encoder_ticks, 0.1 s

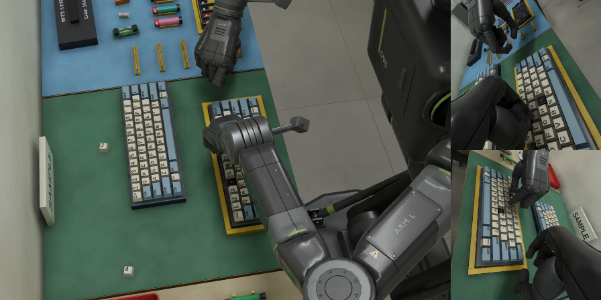R joints 100 69 -103 133 83 -46 8, 357 -164 72, -1 1 -100, 53 85 0, 8, tips 17 30 106, 18 64 108, 7 43 74, -9 40 66, -21 39 59. L joints 84 38 -90 119 80 -51 1, 368 8 43, 0 0 -100, -18 98 0, 0, tips 21 -44 80, 17 -47 124, 6 -44 74, -10 -40 66, -23 -39 60. Torso joints 265. Base. Camera 499 738 1115, -9 -57 -82, -99 17 -1
3186,2828,876,3557,2989,1520,2140,8,17,30,106,18,64,108,7,43,74,-9,40,66,-21,39,59,3005,2484,1027,3398,2961,1464,2056,0,21,-44,80,17,-47,124,6,-44,74,-10,-40,66,-23,-39,60,265,0,0,2048

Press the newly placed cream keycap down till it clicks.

3179,2698,873,3509,2867,1516,2391,9,17,30,106,17,64,108,7,43,74,-9,40,66,-21,39,60,3025,2490,1039,3406,2987,1446,2056,0,21,-44,81,16,-53,126,6,-44,74,-9,-40,66,-22,-39,60,266,0,0,2048
